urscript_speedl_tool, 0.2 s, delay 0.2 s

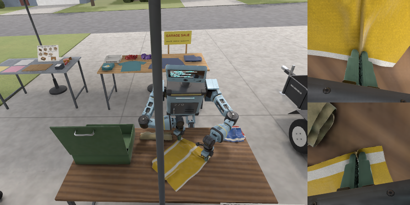R 177 1252 1240, 1 100 0, 73 0 68, 3. L 370 1252 1000, 1 100 0, 72 -1 70, 3. Base. Camera 1265, -3 56 83, 100 5 0

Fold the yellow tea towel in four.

speedl(in_tool([-0.002, -0.005, -0.025, 0.00, 0.00, 0.00]), a=5) # right
rq_move(255) # right
speedl(in_tool([0.005, -0.002, -0.020, 0.00, 0.00, 0.00]), a=5) # left
rq_move(255) # left
set_base([0.000, 0.000, 0.00])
